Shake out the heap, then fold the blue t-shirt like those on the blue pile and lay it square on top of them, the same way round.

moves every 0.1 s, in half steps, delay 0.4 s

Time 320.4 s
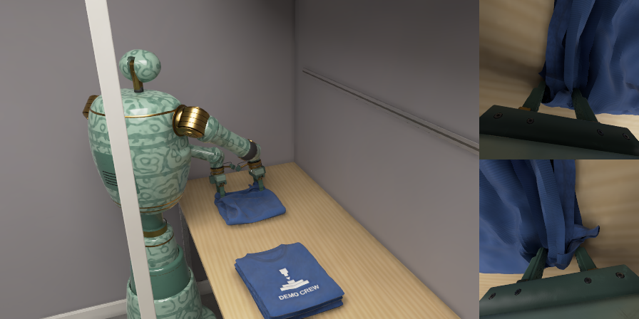C523 R514762749515598488467517593051e498680690 L464762735509599486533484407051e392683736

Le504492506
hold
R502502496500500500519 L502500496502500501519e507488508
R504502488504500502500 L504500488505500503500
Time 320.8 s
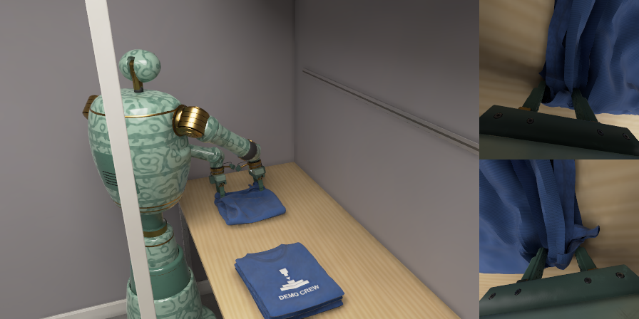C523 R513762749515598488467517593051e498680690 L464762735509599486533484407051e392683736

R506502483508500502500 L505500487507500504500
L504500488
R501502494
hold
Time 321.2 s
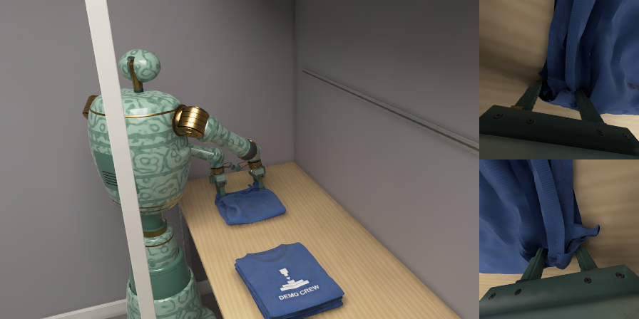C523 R514762748515598489467515593070e499680688 L465762734508599488533486407070e394680738

hold
hold
hold
hold
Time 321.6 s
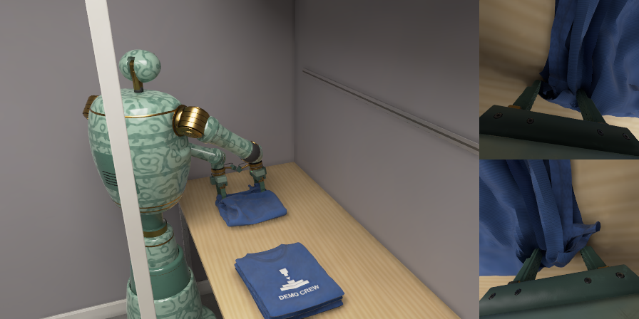C523 R514762747515599492467513594070e501680685 L465762732507599489533488406070e395680736

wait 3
Le504490506
hold
R501504498 L500502500e506488505
R501506498502500501500 L498504499502500501500
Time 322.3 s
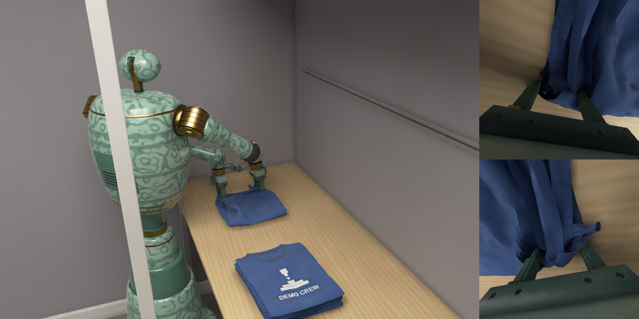C523 R514762747515599492467513594070e501680685 L465762732507599489533488406070e395680736

L498504499504500502500
R499506497
R501506498500500500500
L500502500
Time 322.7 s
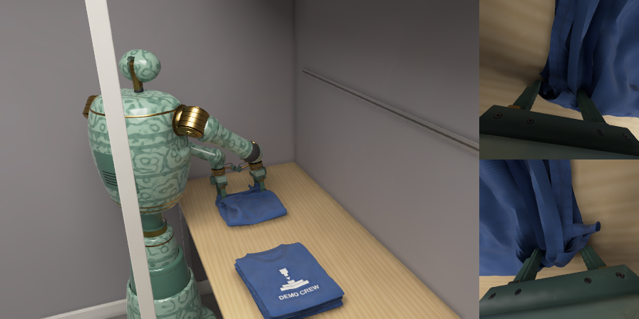C523 R514762747514599492467512594070e501680685 L465762732507599490533488406070e396678738

hold
R499506497498500499478 L500502500500500500490
R502506492496500498500 L501502494496500498490
R506504483492500498500 L505502485493500496490
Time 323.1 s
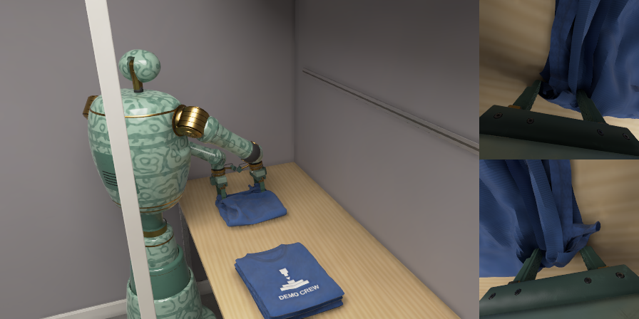C523 R514762747514599493467511594070e502680684 L465763732506599491533489406070e396678737

R506504483492500498500 L505502485494500499490
R504504488 L503502490496500500495
L501502494498500499500
hold
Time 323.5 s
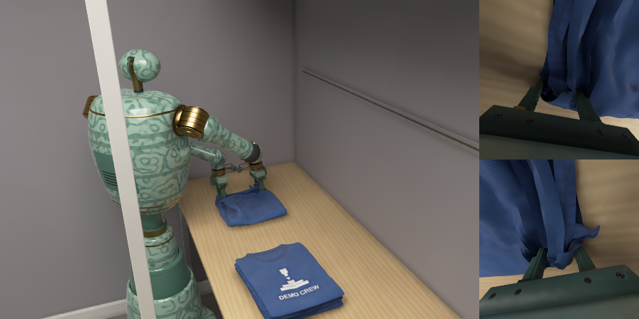C523 R515762746514599492467512594048e502680684 L465763732507599489533487406055e396678737

hold
hold
R504506488491500495490 L502502492492500498490
R505504480485500495490 L504502484487500495490
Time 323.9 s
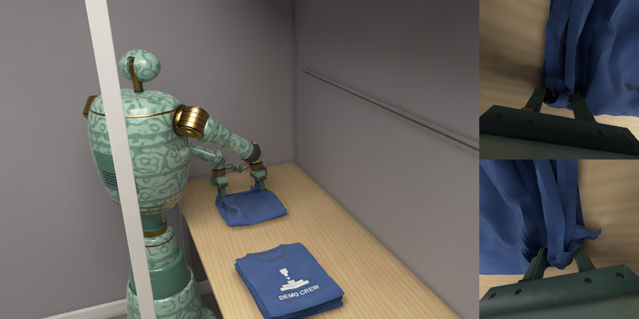C523 R515762745515598490467515593048e502680684 L466763730508599487533485407046e396678737

R504506484487500495490 L502502487490500497490
R504506493495500497490 L501502494496500498490
L502502496498500499500
R503504495498500499500 L500502500500500500503
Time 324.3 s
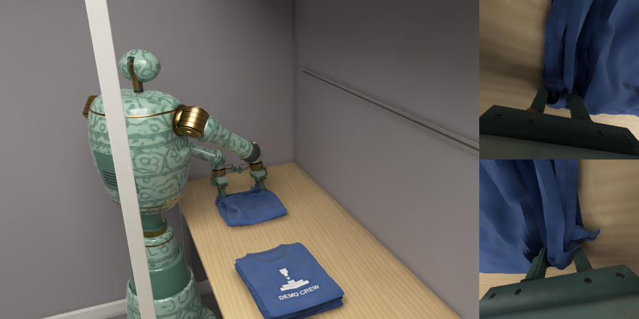C523 R515762743516598485467520592038e501680685 L467763728510598482533480408036e396679736

hold
hold
hold
hold
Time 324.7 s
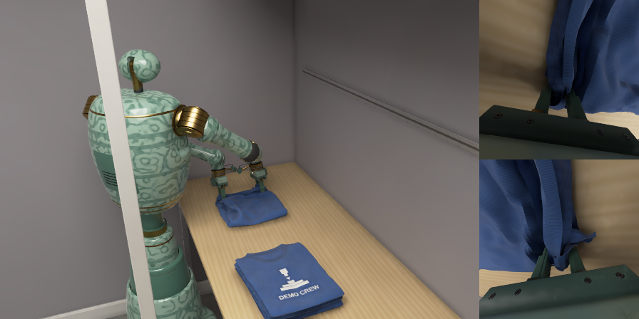C523 R516762743517597483467522592029e501680686 L467763728510598481532478408030e396679736

R503504495496500498490 L499502497496500500490
R504504493495500497490 L501502494494500499490
R504502493494500499490 L502500492495500497490
R505502491494500499490 L502500492495500497490
R504504493496500498493 L502502496496500500492
R502504496498500499493 L501502498497500501493
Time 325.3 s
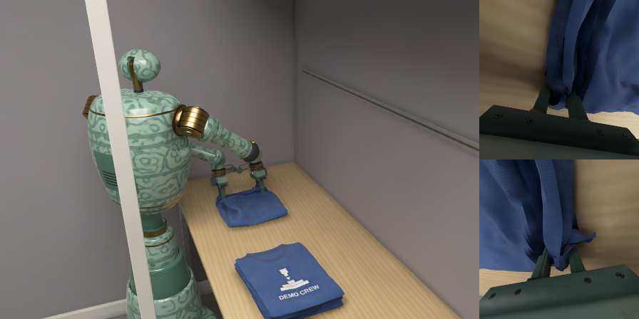C523 R516762742518597482468523592020e500680687 L467763727510597479532477408021e395679736

R502506496498500499495 L500502500500500500494
R502506496498500499495 L500504500500500500495
R502506496500500500495 L500504500500500500495
L500504500502500501495
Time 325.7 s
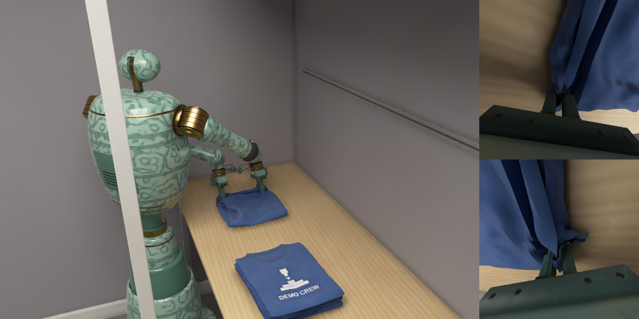C523 R516762741519596479468527591011e500680687 L467762726512596476532473409010e395679736

hold
hold
hold
hold
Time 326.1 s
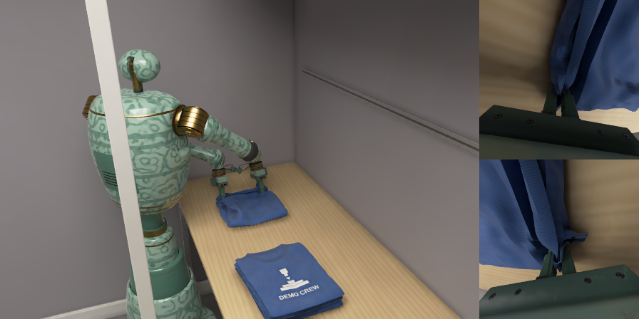C523 R516762741519596478468527591010e500680688 L467762726512596475531473409009e395679736

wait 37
R503496495 L499492497
R504484493 L500480496e495492520
R505470489 L504466493500498500500e495486527
R505458487 L504456488
R504452488 L502450487
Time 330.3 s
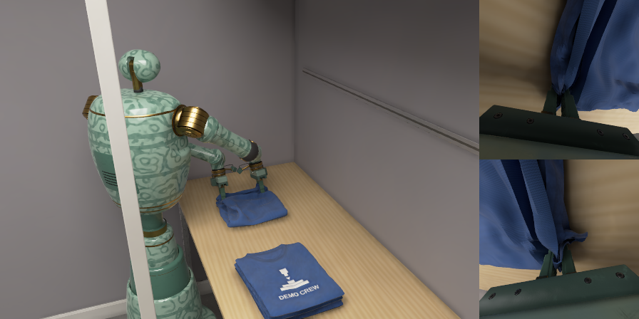C523 R516761741519596478468527591009e500680687 L467761726512596476532474409009e395679737

R504450488 L503448486
R505450489 L504448488
R505452489 L504452488
R505460491 L503460490
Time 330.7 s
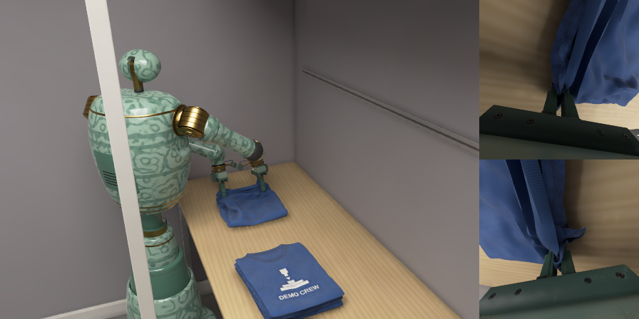C523 R517753739519596479468527591009e506677682 L468753724512596477532474409009e393676743

R501472494 L502472492
R500484496 L500486496
hold
hold
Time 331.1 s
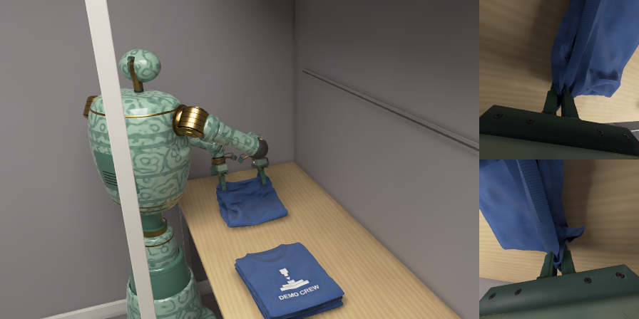C523 R518743737519596479468527591009e510673678 L469743722512596477532474409009e393673747

hold
hold
R500498500 L500496500
R500492500e500488500 L500490500e498492499
R500482500e500480500 L500482500e497486496
